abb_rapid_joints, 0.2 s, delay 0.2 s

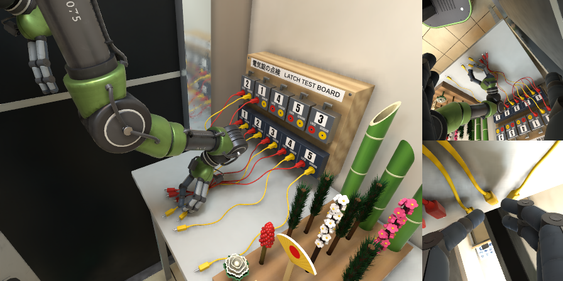R joints 55 0 65 27 -101 111, 198 -352 815, -59 46 -67, -78 -54 31, 20, tips 0 -19 145, 12 18 146, -12 19 146. L joints -60 -2 140 -25 -94 -144, 310 -92 1183, 8 -21 -97, 96 -26 13, 126, tips 0 75 145, 12 -74 147, -12 -74 147. Torso joints 797. Base. Camera -282 -404 1370, 83 -4 -56, -5 -100 0
T_ROB_R: MoveAbsJ [54.6,0.0,65.4,27.2,-101.0,110.7], vmax, fine, tool0;
T_ROB_R: g_MoveTo 19.9;
T_ROB_R: Set_thumb [0.0,-18.7,144.8];
T_ROB_R: Set_index [11.5,18.1,146.4];
T_ROB_R: Set_middle [-11.5,18.6,146.0];
T_ROB_L: MoveAbsJ [-59.8,-1.9,139.7,-24.6,-93.8,-144.1], vmax, fine, tool0;
T_ROB_L: g_MoveTo 126.1;
T_ROB_L: Set_thumb [0.0,75.2,145.4];
T_ROB_L: Set_index [11.5,-74.1,146.5];
T_ROB_L: Set_middle [-11.5,-74.1,146.5];
Set_torso [796.8];
Set_base [0.0,0.0,0.0];

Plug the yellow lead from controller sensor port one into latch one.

T_ROB_R: MoveAbsJ [55.6,0.6,61.7,27.1,-98.0,109.2], vmax, fine, tool0;
T_ROB_R: g_MoveTo 11.7;
T_ROB_R: Set_thumb [0.0,-14.8,146.0];
T_ROB_R: Set_index [11.5,13.2,146.7];
T_ROB_R: Set_middle [-11.5,14.0,146.7];
Set_base [0.0,0.1,0.0];
